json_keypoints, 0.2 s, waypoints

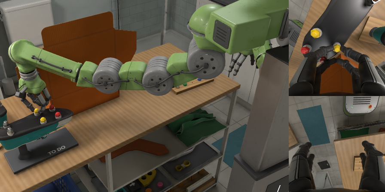R 416 -342 113, 0 0 -100, 0 100 0, 126, tips 18 -74 147, 18 74 147, -18 74 147, -18 -74 147. L 469 672 187, 5 -5 -100, 72 70 0, 13, tips 18 14 146, 18 -15 146, -18 -7 143, -18 6 143. Base. Camera -613 790 982, 71 -38 -59, -47 -88 1
{"right": {"points": [415.7, -342.0, 233.4, 415.5, -415.2, 113.4, 415.5, -269.1, 113.3], "thumb": [18.4, -73.8, 146.7], "index": [18.4, 73.7, 146.7], "middle": [-18.4, 73.7, 146.7], "ring": [-18.4, -73.6, 146.7]}, "left": {"points": [463.2, 678.3, 306.6, 480.8, 683.5, 186.9, 456.8, 660.3, 187.0], "thumb": [18.4, 14.3, 146.2], "index": [18.4, -15.0, 146.4], "middle": [-18.4, -6.6, 143.3], "ring": [-18.4, 5.7, 143.4]}, "base": [0.0, 0.0, 0.000]}

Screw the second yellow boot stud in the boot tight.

{"right": {"points": [416.0, -342.3, 233.2, 415.8, -415.3, 113.1, 415.8, -269.2, 113.3]}, "left": {"points": [459.9, 675.2, 306.2, 471.0, 669.2, 186.5, 451.6, 664.6, 186.6], "thumb": [18.1, 5.7, 142.6], "index": [18.4, -1.6, 141.3], "middle": [-18.4, -2.1, 141.4], "ring": [-18.4, 0.8, 141.2]}, "base": [0.0, -0.1, -0.001]}
